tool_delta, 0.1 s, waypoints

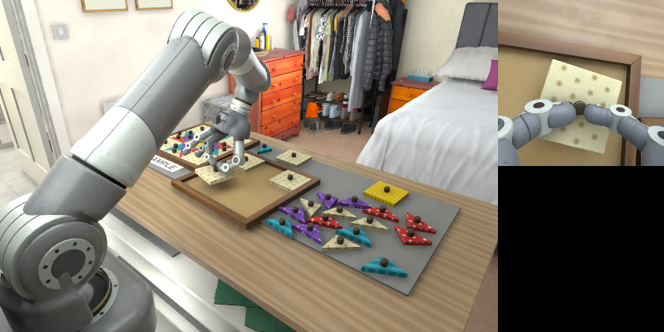R -100 457 925, -40 88 -25, -75 -16 65, 8, tips 0 -18 158, 30 106 170, 0 13 160, -30 106 170. Base. Camera 533, 0 44 90, 100 1 0

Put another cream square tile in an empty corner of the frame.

R514536520509503483492t500503498i500500500m500496498r500500500 B500500500
